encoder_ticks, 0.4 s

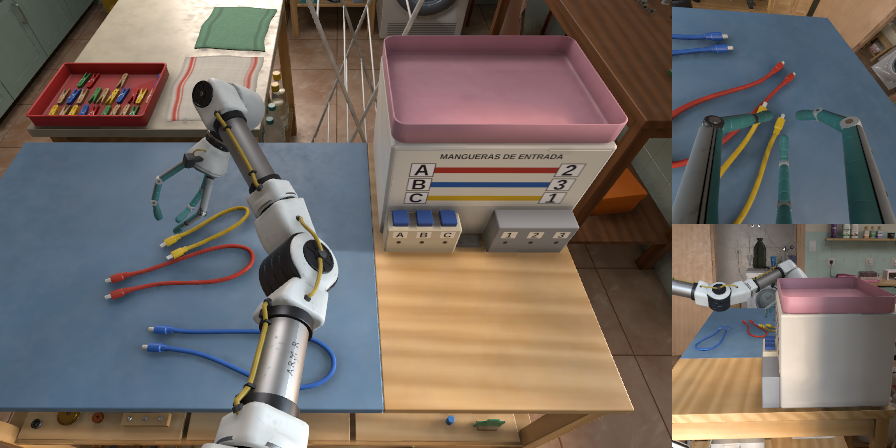R joints 80 17 -47 55 101 -107 12, 677 -27 70, -35 62 -70, 87 49 0, 40, tips 0 -26 200, 23 13 199, -23 13 199. Torso joints 260. Camera 90 -315 771, 61 -7 -79, -12 -99 0
2962,2244,1518,2678,3195,835,2180,40,0,-26,200,23,13,199,-23,13,199,260

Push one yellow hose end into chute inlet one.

2964,2232,1513,2655,3184,842,2164,40,0,-27,200,22,14,200,-22,14,200,260
